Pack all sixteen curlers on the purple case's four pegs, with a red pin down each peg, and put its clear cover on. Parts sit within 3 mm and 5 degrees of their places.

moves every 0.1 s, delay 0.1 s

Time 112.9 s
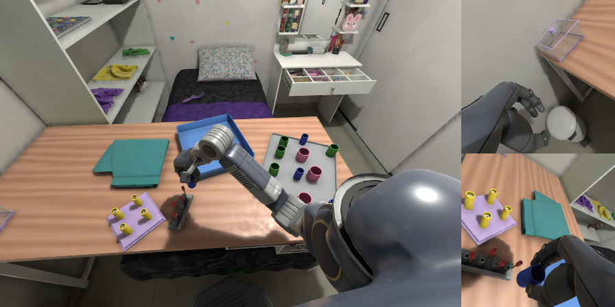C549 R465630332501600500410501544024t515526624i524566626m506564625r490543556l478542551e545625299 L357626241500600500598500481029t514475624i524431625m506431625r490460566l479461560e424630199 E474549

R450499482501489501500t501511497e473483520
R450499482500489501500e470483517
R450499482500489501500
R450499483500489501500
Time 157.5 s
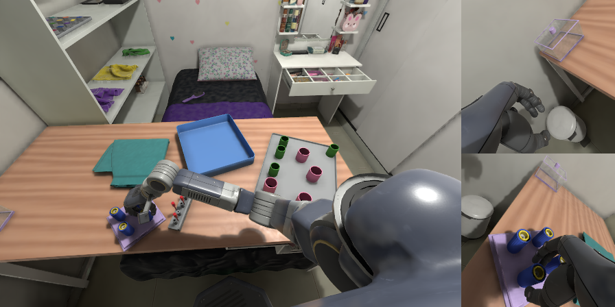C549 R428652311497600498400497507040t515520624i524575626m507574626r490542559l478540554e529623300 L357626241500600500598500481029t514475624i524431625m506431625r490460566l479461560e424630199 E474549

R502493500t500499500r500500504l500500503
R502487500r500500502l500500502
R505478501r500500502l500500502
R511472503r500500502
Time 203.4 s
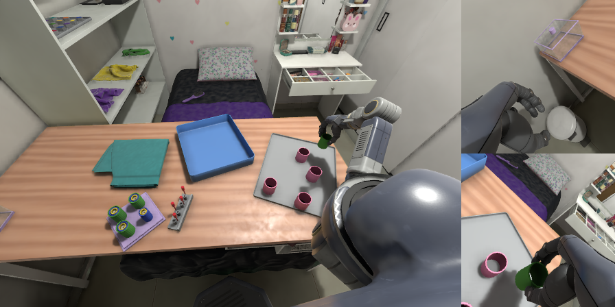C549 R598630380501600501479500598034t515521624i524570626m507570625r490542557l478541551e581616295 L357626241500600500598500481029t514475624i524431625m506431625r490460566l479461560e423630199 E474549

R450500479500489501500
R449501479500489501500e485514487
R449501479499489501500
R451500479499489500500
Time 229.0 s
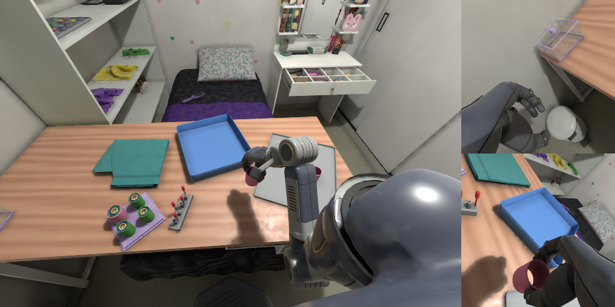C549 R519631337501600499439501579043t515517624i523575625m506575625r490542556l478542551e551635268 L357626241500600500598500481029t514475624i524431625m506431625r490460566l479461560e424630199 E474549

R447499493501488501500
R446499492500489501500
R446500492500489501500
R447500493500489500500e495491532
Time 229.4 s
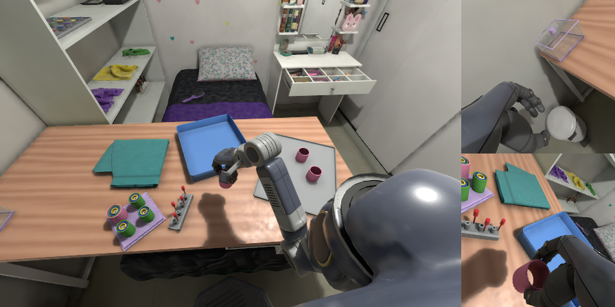C549 R495631334500600500426500567043t515517624i523575625m506575625r490542556l478542551e550634277 L357626241500600500598500481029t514475624i524431625m506431625r490460566l479461560e424630199 E474549

R447500493500489500500e492489534
R447499492500488501500e486488533
R447499492500488501500e482487531
R447499493500489501500
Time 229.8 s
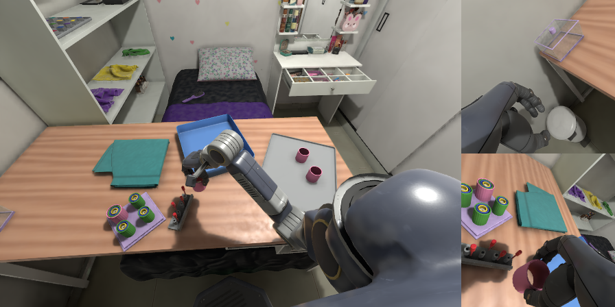C549 R471631331501600500415501553043t515517624i523575625m506575625r490542556l478542551e546629292 L357626241500600500598500481029t514475624i524431625m506431625r490460566l479461560e424630199 E474549

R447499493501489501500
R446499492500489501500
R447499493500489501500
R447499494500489502500i500494500r500501499l500500499
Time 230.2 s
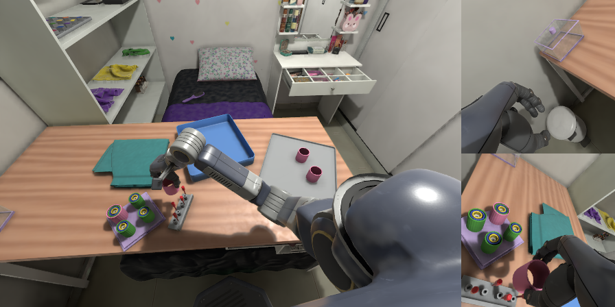C549 R447631327501600500407501538043t515517624i523575625m506575625r490542556l478542551e534621304 L357626241500600500598500481029t514475624i524431625m506431625r490460566l479461560e424630199 E474549

R447499494500488502500
R451502494500489501500
R457507494500491501500
R470510496500494501500
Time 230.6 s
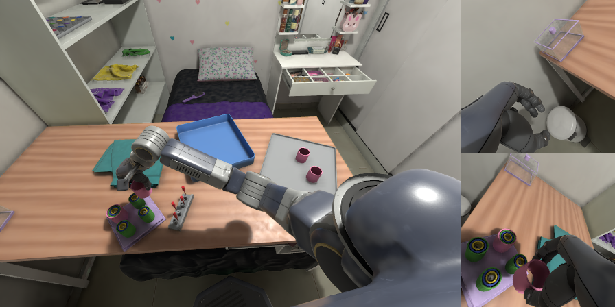C549 R424631324501600500402501521043t515517624i524575626m506575625r490543555l478542551e519612309 L358626241500600500598500481029t514475624i524431625m506431625r490460566l479461560e424630199 E474549

R486512499501497501500
R497509501
R502504501500499501500
hold
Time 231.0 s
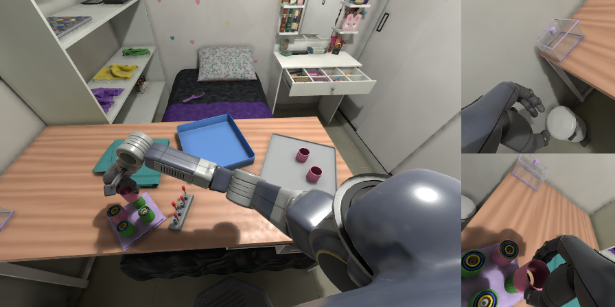C549 R415636323501600500401501516043t515517624i524575626m506575625r490543555l478542550e514609308 L358626241500600500598500481029t514475624i524431625m506431625r490460566l479461560e424630199 E474549

R502499500500500501500t502510499i500495499m500495499
hold
hold
R502501500t501511498i499495499
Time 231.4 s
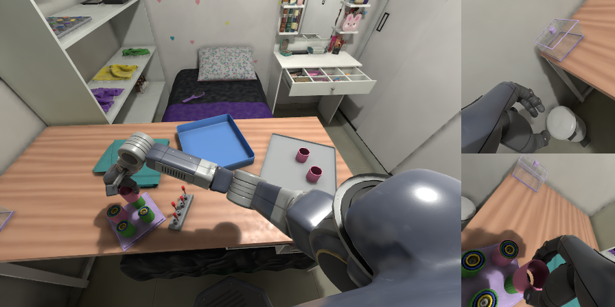C549 R415636323500600500401500515043t516517624i524575626m506574625r490543555l478542550e514610308 L358626241500600500598500481029t514475624i524431625m506431625r490460566l479461560e424630199 E474549

R501503499
R501505499
R501507499t500512498i499494499e502500501
R502511500499500500500
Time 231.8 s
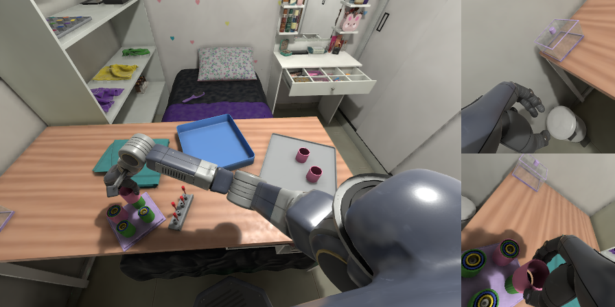C549 R415638323500600500401500515043t516517624i524575625m506575625r490543555l478542550e514610308 L358626241500600500598500481029t514475624i524431625m506431625r490460566l479461560e424630199 E474549

R502515501
R502520500498500501500
R502524500497500501500
R502521500
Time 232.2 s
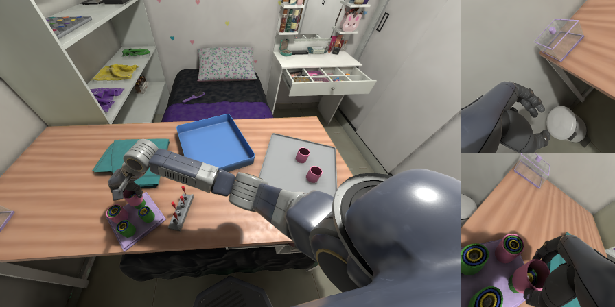C549 R415644323499600498401500515043t515517624i524575625m506575625r490543555l478542550e515612307 L358626241500600500598500481029t514475624i524431625m506431625r490460566l479461560e424630199 E474549

R501514500499500501500t501510499i500495499
R501508500t500505500i500498500m500498500
R502503500t500499500i500501500m500501500
Rt500498500i500502500m500502500
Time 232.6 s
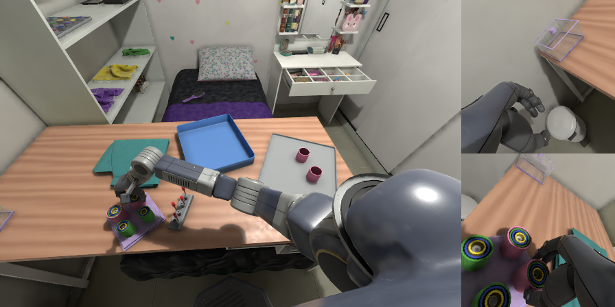C549 R415652324499600496401499515043t515517624i524575625m506575625r490543555l478542550e516614305 L358626241500600500598500481029t514475624i524431625m506431625r490460566l479461560e424630199 E474549

Rt500497500i500503500m500503500
R501500499t500496500i500504500m500504500
Rt500494500i500507500m500508500r500499502l500499501
Rr500498506l501498505
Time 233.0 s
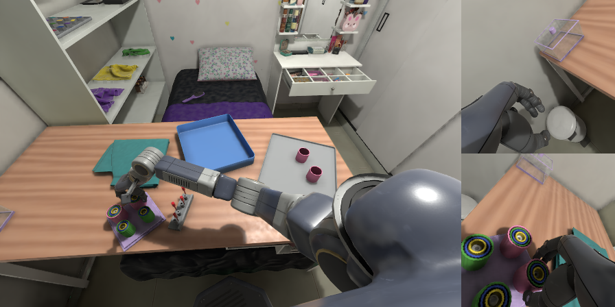C549 R415652324499600496401499515049t515514624i524579625m506578625r490543555l478542550e517614305 L358626241500600500598500481029t514475624i524431625m506431625r490460566l479461560e424630199 E474549

Rt500497500r500499505l501499504
R501498500r500499507l501499506
R501493500
R502486500r500499505l500499504
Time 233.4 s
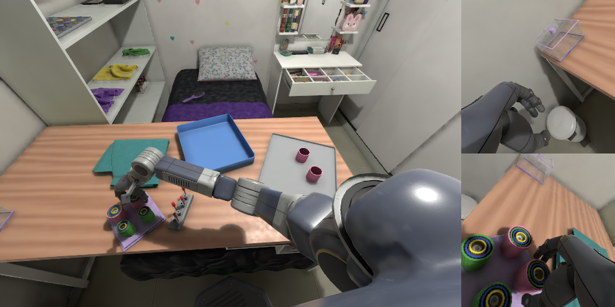C549 R415652323499600496401499515060t515509624i524584625m506584625r490541561l478540555e516614305 L358626241500600500598500481029t514475624i524431625m506431625r490460566l479461560e424630199 E474549

R506478501r500500502l500500502
R513473504
R526479508500502500500r500500501
R539489513500505500500
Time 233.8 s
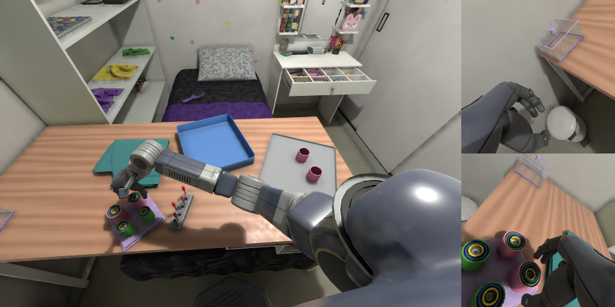C549 R418643324498600496401499515060t515509624i524584625m506584625r490541565l478539559e518613307 L358626241500600500598500481029t514475624i524431625m506431625r490460566l479461560e424630199 E474549

R548497515500507499500e533515497
R552499517500509499500
R553500517500510499500
R553500517500510499500
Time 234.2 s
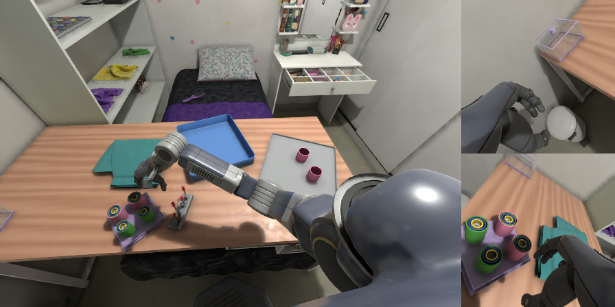C549 R436641331498600497403499525060t515509624i524584625m506584625r490540566l478539559e531619305 L358626241500600500598500481029t514475624i524431625m506431625r490460566l479461560e424630199 E474549

R553500517500510499500
R553500518500510499500
R553500518500510499500
R553500518500510499500
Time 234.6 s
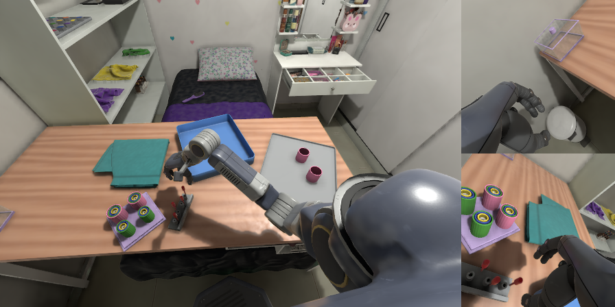C549 R459641339498600497408500540060t515509624i524584625m506584625r490540566l478539559e543626297 L357626241500600500598500481029t514475624i524431625m506431625r490460566l479461560e424630199 E474549

R553500517500510499500
R553500517500510499500e516506484
R552500517500510499500
R552500518500511499500
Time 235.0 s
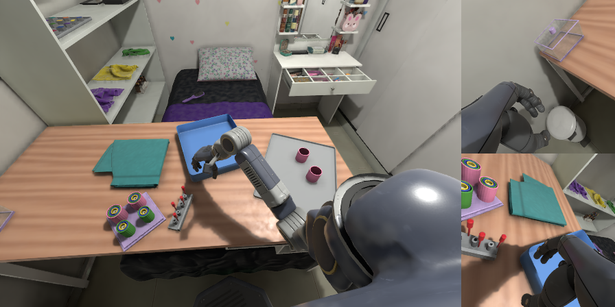C549 R482641347498600497416500554060t515509624i524584625m506584625r490540566l478539559e551630288 L357626241500600500598500481029t514475624i524431625m506431625r490460566l479461560e424630199 E474549

R552500518501511500500
R553500517501510500500
R553499517500510499500
R552499517500510499500
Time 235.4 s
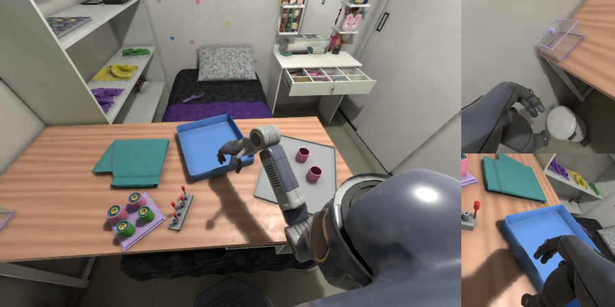C549 R505641355498600499425499567060t515509624i524584625m506584625r490540566l478539559e554632282 L357626241500600500598500481029t514475624i524431625m506431625r490460566l479461560e424630199 E474549

R552500518500510499500
R552500518500510499500
R553499517500510499500e513496504
R553499517501510500500e514495505
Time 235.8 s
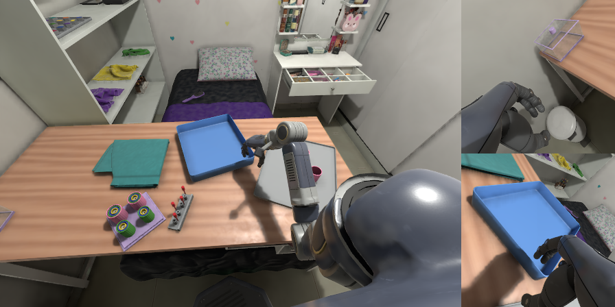C549 R527641363499600499436500577060t515509624i524584625m506584625r490540566l478539559e557631282 L357626241500600500598500481029t514475624i524431625m506431625r490460566l479461560e424630199 E474549

R552499517501511500500
R552500517500511499500
R552500518500510499500
R552499518501510499500
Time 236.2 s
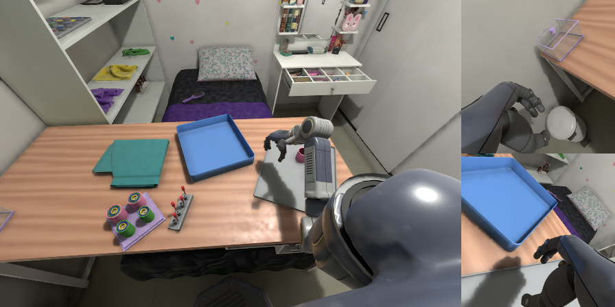C549 R550641371499600499450500586060t515509624i524584625m506584625r490540566l478539559e563629285 L357626241500600500598500481029t514475624i524431625m506431625r490460566l479461560e424630199 E474549

R552499517501510499500
R551500516501510499500
R548503515501510500500
R542506514501509500500
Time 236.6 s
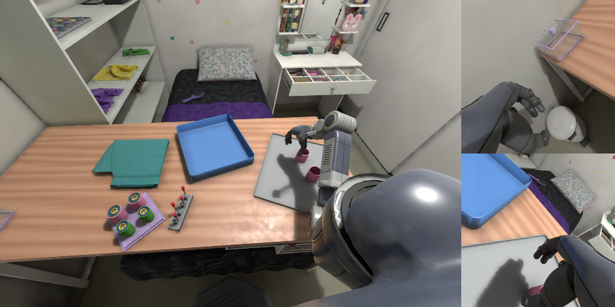C549 R573641379500600500463500593060t515509624i524584625m506584625r490540566l478539559e569625290 L357626241500600500598500481029t514475624i524431625m506431625r490460566l479461560e424630199 E474549

R528509509500506499500
R513511503
R504508500
hold
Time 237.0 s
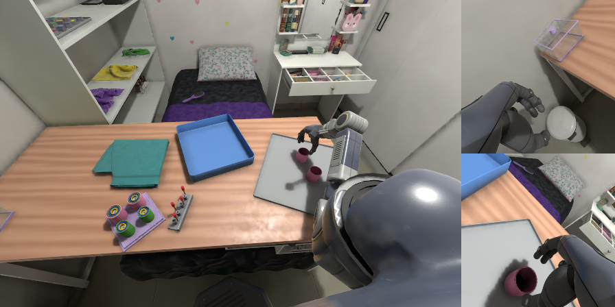C549 R586645383500600500472500596060t515509624i524584625m506584625r490540566l478539559e572623292 L357626241500600500598500481029t514475624i524431625m506431625r490460566l479461560e423630199 E474549

hold
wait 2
R499499499
hold
R499499499
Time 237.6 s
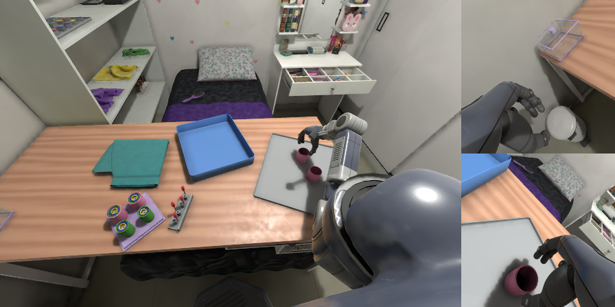C549 R586646383500600500472500596060t515509624i524584625m506584625r490540566l478539559e572623292 L357626241500600500598500481029t514475624i524431625m506431625r490460566l479461560e423630199 E474549

hold
hold
R500503498
R500507497
R500513497e500503494
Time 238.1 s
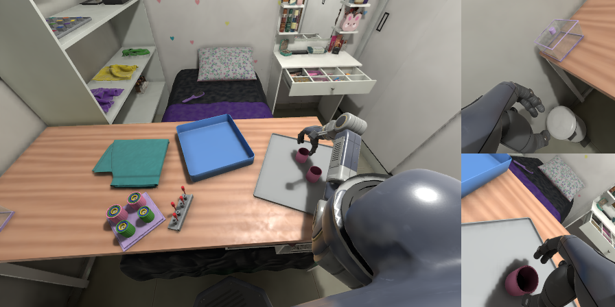C549 R586646383500600500472500596060t515509624i524584625m506584625r490540566l478539559e572623292 L357626241500600500598500481029t514475624i524431625m506431625r490460566l479461560e423630199 E474549

R500517498
R501515499
R500510499t500504500i499496500m500496500
R500505499t500511500i499489500m500489500
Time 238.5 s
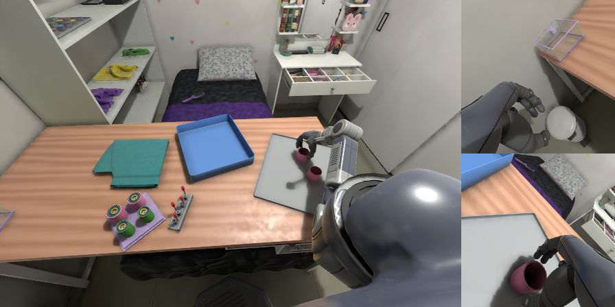C549 R586653382500600500472500596060t515509624i524584625m506584625r490540566l478539559e571624290 L357626241500600500598500481029t514475624i524431625m506431625r490460566l479461560e423630199 E474549

R500503499t500505500i499498500m500498500r500500499
Ri500498500m500498500r500500499
Ri500499500m500499500
Rt500505499i500495499m500495499
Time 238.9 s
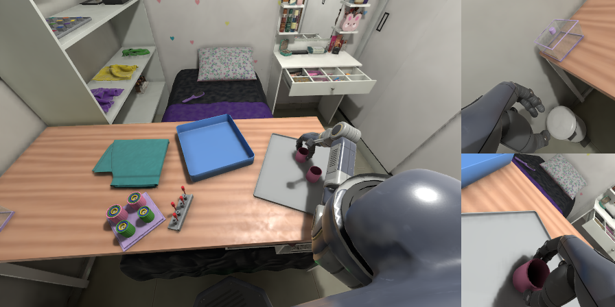C549 R586655383500600500472500596049t515515624i523579626m506579625r490540566l478539559e571625289 L357626241500600500598500481029t514475624i524431625m506431625r490460566l479461560e423630199 E474549

Rt500510499i500493499m500494499r500500497l501500498
Rt499500500i500499500m500499500r500500501l501500501
Rt500504500i500498500m500499500r500500501l501500500
R500498499t501508499i500496500m500497499r500500499l500500499
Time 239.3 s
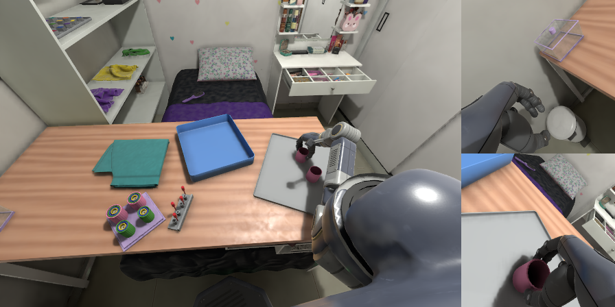C549 R586655383500600500472500596045t515516624i524576625m506576625r490540564l479539558e571625289 L357626241500600500598500481029t514475624i524431625m506431625r490460566l479461560e423630199 E474549

R500493499t501512499i499494500m500495499r500500497
R500485499l501500497
R500471499t501512499i499493499m500494499r500500497
R499460499r500500497l501501498
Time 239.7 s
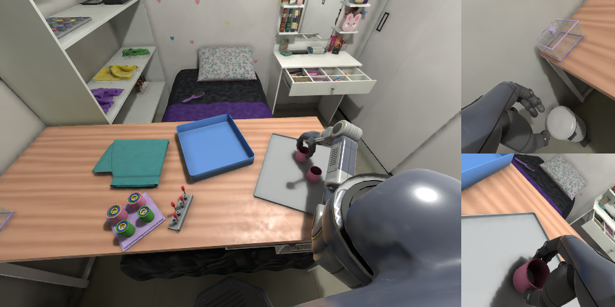C549 R586652382500600500472500596043t515517624i523576626m506576625r490540563l479539557e571624290 L357626241500600500598500481029t514475624i524431625m506431625r490460566l479461560e423630199 E474549

R494456496m500494499l500500498
R486460492t501512498r500500497l500500498
R473472485500499500500
R461485479500497500500r500501497l500501498
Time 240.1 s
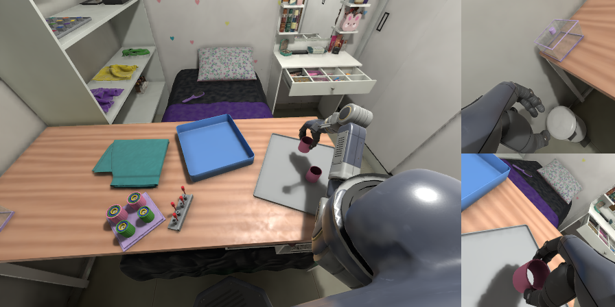C549 R582634381500600500472500596043t515517625i523575626m506575625r490540560l479540554e573621294 L357626241500600500598500481029t514475624i524431625m506431625r490460566l479461560e423630199 E474549

R454494476500494501500
R452498476500490501500e488511487
R451500475499488500500r500501499l500501498
R452500475499488500500
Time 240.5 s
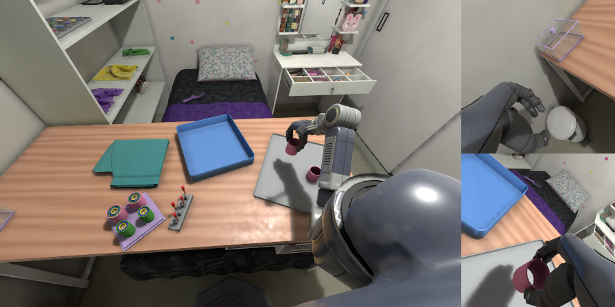C549 R564630372500600501463499593043t515517625i523575626m506575625r490541558l479541552e568626289 L357626241500600500598500481029t514475624i524431625m506431625r490460566l479461560e424630199 E474549

R452500475500489501500
R452500475500489501500r499501499
R452499475500488500500
R452499476499488500500
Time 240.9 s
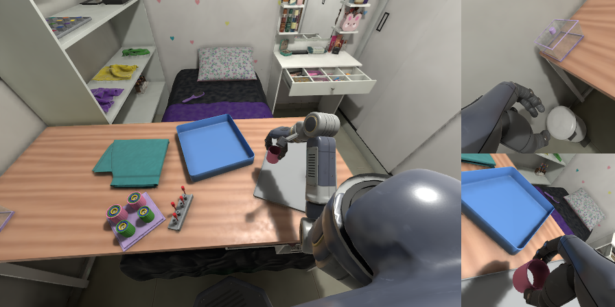C549 R542630361500600501448499585043t515517625i523575626m506575625r490542557l478541551e561630283 L357626241500600500598500481029t514475624i524431625m506431625r490460566l479461560e423630199 E474549

R452500476499489501500
R453500475500489501500
R453500475500489500500
R452499475500489500500e495501500
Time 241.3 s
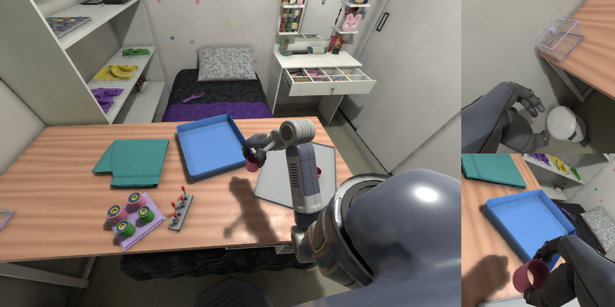C549 R521630350500600500434500575043t515517625i523575626m506575625r490542556l478541551e556632280 L357626241500600500598500481029t514475624i524431625m506431625r490460566l479461560e424630199 E474549

R452499476500489501500e496500503
R453500476500488501500e495499505
R453500475500488500500
R453499475500489500500
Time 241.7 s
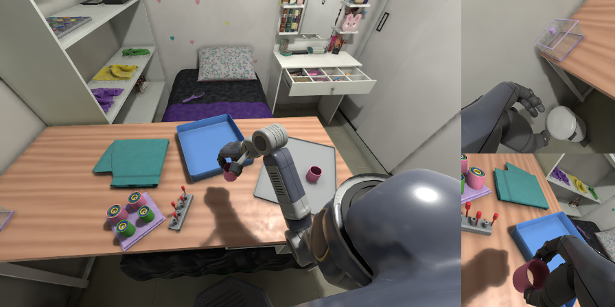C549 R500630340500600500422500562043t515517625i523575626m506575625r490542556l478541551e554632281 L357626241500600500598500481029t514475624i524431625m506431625r490460566l479461560e424630199 E474549

R452499476500489501500
R452500476500489501500
R453500475500489501500
R453499475500488501500
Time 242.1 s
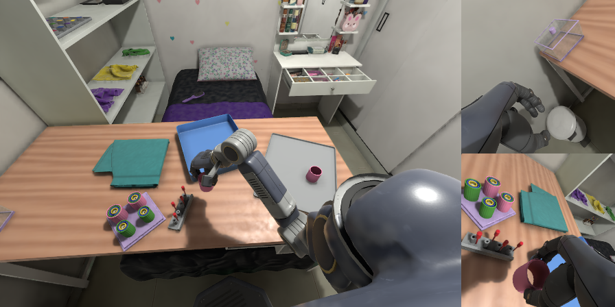C549 R478630329500600500412500548043t515517625i523575626m506575625r490542556l478541551e549631287 L357626241500600500598500481029t514475624i524431625m506431625r490460566l479461560e424630199 E474549

R453499476500488500500
R453499476500489500500
R453500475500489501500
R453500475500489501500e474485519
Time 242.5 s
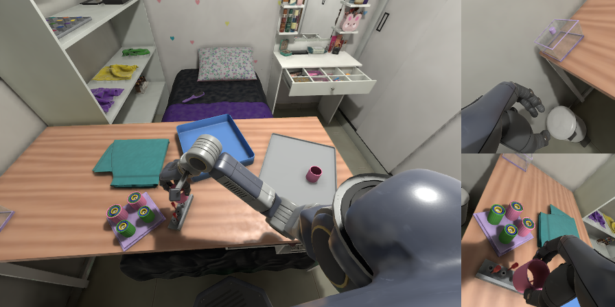C549 R457630319501600500405501532043t515517625i523575626m506575625r490542556l478541551e541626297 L357626241500600500598500481029t514475624i524431625m506431625r490460566l479461560e424630199 E474549

R453499476500489501500e472483519
R453499476500489501500
R453499475500489501500
R454500476500489501500
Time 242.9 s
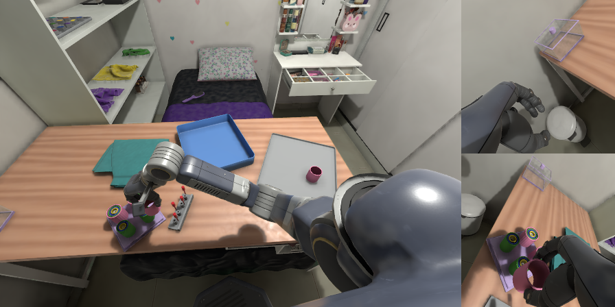C549 R436630308501600500401501516043t515517625i523575626m506575625r490542556l478541551e528619304 L357626241500600500598500481029t514475624i524431625m506431625r490460566l479461560e424630199 E474549

R458504479500490501500
R465508482500491501500
R479511489500494501500
R492512496
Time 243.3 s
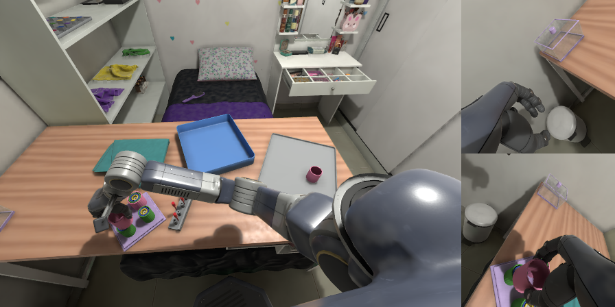C549 R417632298501600500400501500043t515517625i523576626m506575625r490542556l478541551e514612305 L358626241500600500598500481029t514475624i524431625m506431625r490460566l479461560e424630199 E474549

R499508500
R501502501500500501500
hold
R502499500
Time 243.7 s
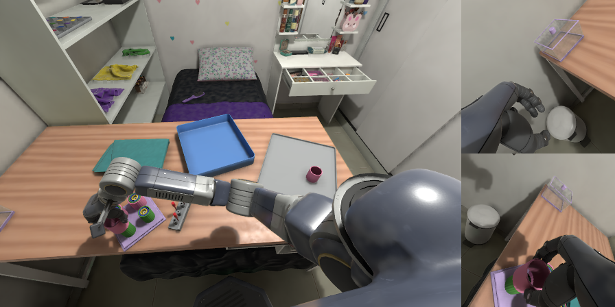C549 R414636297500600500400500498043t515517625i523576626m506575625r490542556l478541551e513613304 L358626241500600500598500481029t514475624i524431625m506431625r490460566l479461560e424630199 E474549

hold
R502501500
R502502501
R502502502
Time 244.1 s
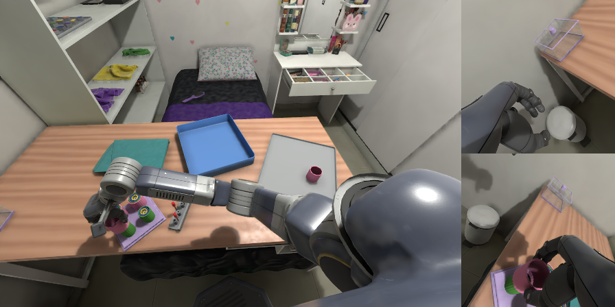C549 R415636297500600500400500498043t515517625i523576626m506575625r490542556l478541551e513613304 L358626241500600500598500481029t514475624i524431625m506431625r490460566l479461560e424630199 E474549

R502501502
R502502501
R502503500
R502505499
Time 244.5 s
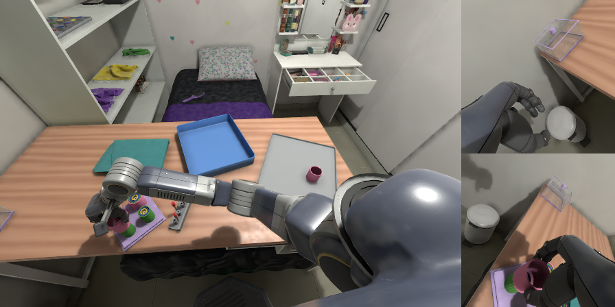C549 R415637298500600500400500498043t515517625i523576626m506575625r490542556l478541551e514613304 L358626241500600500598500481029t514475624i524431625m506431625r490460566l479461560e424630199 E474549

R502506499
hold
hold
hold
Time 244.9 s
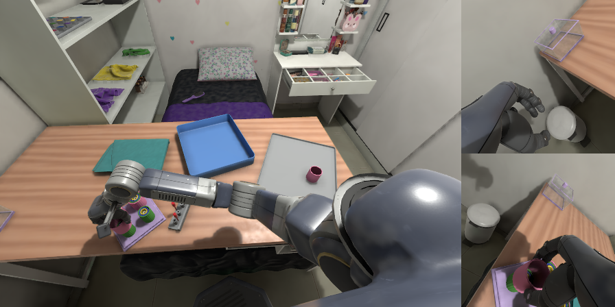C549 R415639298500600500400500498043t515517625i523576626m506575625r490542556l478541551e514614303 L358626241500600500598500481029t514475624i524431625m506431625r490460566l479461560e424630199 E474549

hold
hold
R502499499
hold
R502500500
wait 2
R501504499
R501511499499500500500
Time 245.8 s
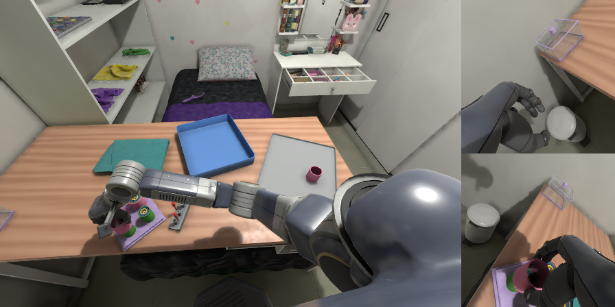C549 R415640298500600500400500498043t515517625i523576626m506575625r490542556l478541551e514614303 L358626241500600500598500481029t514475624i524431625m506431625r490460566l479461560e424630199 E474549

R501520499
R501525500499500500500
R501521500
R501514499t502509499i500495499m500496499r500501500
